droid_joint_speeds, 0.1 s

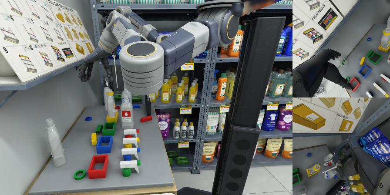R joints -47 79 53 76 -77 -86 14, 607 -135 473, 1 -1 -100, 82 -58 1, 5, tips 15 36 124, 24 55 125, 6 56 125, -10 41 58, -22 40 53. L joints 51 75 -74 108 51 -86 48, 518 198 399, 0 0 -100, -100 0 0, 96, tips 15 12 123, 21 -106 124, 4 -106 125, -13 -107 122, -28 -104 102. Torso joints 826. Base. Camera 152 775 563, 25 -90 -36, -97 -26 -1

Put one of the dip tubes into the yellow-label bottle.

[0.21, 0.17, -0.12, -0.79, -0.17, -0.05, 0.72, 1.00, 0.000, 0.000, 0.000, 0.000, 0.000, 0.000, 0.000, 0.000, 0.000, 0.000, 0.000, 0.000, -0.003, 0.010, -0.009, 0.00, 0.00, 0.00, 0.01, 0.00, -0.01, 0.01, 0.00, 0.000, 0.000, 0.000, 0.000, 0.000, 0.000, 0.000, 0.000, 0.000, 0.000, 0.000, 0.000, 0.000, 0.000, 0.000, 0.000, 0.000, 0.000, 0.00]
